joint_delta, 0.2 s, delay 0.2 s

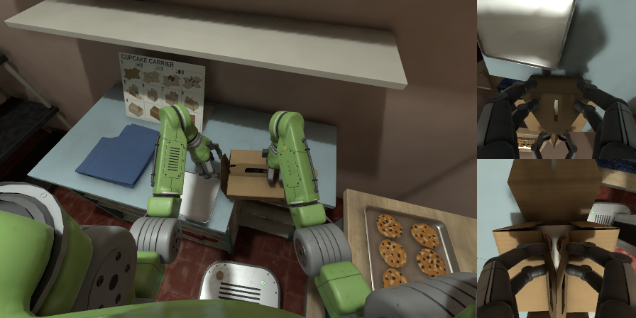R joints -18 -12 68 55 124 142 -43, 486 -67 102, 1 0 -100, -100 -9 -1, 26, tips 18 -21 131, 18 21 130, -18 21 130, -18 -21 131. L joints 6 -25 77 59 146 142 -49, 469 152 119, 2 -34 -94, 100 8 -1, 60, tips 18 38 147, 18 -38 147, -18 -38 147, -18 37 147. Torso joints 765. Base. Head 8 57. Camera 102 11 758, 54 8 -84, 14 -99 0

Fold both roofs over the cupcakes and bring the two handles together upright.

R499497474522520471522498t500501500i500499500m500499500r500500500 L500501500500500500500501t500500500i500500500m500500500r500501500
